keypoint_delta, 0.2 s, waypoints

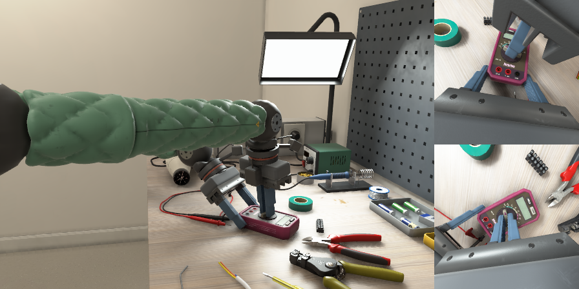R 114 347 771, 11 99 7, 65 -2 -76, 7. L 76 376 798, 63 67 -40, -54 0 -84, 74. Camera 391, 0 25 97, 100 0 0

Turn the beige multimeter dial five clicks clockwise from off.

R500500500510499497490501502 L501500501503501507493502489
